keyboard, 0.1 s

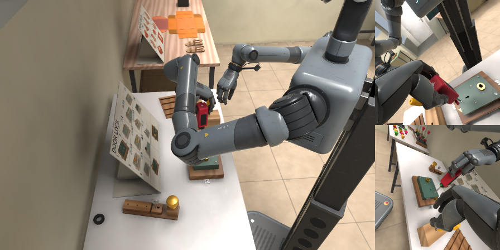R 179 801 1024, -1 100 0, -68 -1 -74, 24, tips 17 26 124, 25 67 125, 6 67 125, -13 40 67. L 57 750 887, 0 100 0, -99 0 -11, 35, tips 22 -19 124, 26 -72 125, 6 -69 124, -14 -43 56. Base. Camera 1005, 0 69 73, 100 1 0

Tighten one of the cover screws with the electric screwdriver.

L> r1 q3 x15
